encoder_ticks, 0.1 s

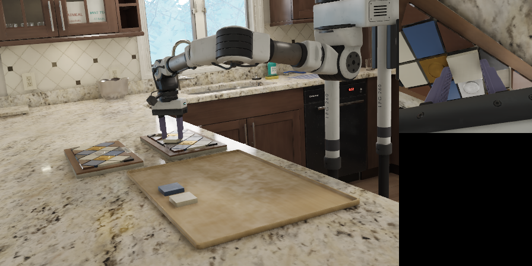R joints -4 103 100 95 77 79 -129, 634 -366 48, 0 0 -100, 64 -77 0, 49. Torso joints 689. Base. Camera 1201 925 348, -45 -87 -21, -88 48 -9
2005,3223,3184,3129,2927,2950,584,49,689,0,0,2048

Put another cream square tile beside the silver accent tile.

2005,3221,3187,3130,2930,2947,582,43,688,0,0,2048
